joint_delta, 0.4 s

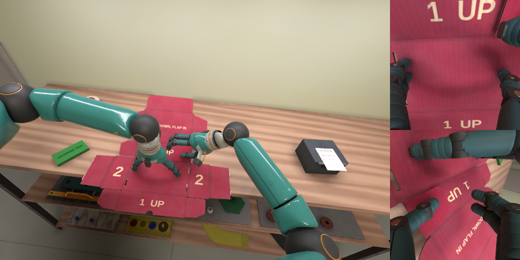R joints 78 56 -37 93 103 -65 -55, 569 -64 59, 6 76 -65, -13 65 75, 49, tips 0 -33 146, 12 33 146, -12 33 146. L joints 118 39 -83 99 -96 83 2, 498 -10 17, 14 2 -99, 9 -100 -1, 126, tips 0 76 145, 12 -74 147, -12 -75 146. Torso joints 354. Base. Camera 169 -205 578, 70 15 -70, 26 -96 6

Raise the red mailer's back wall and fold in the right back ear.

R480547540506547469486501t500500500i500500500m500500500 L493495492495491495504492t500493502m500515505
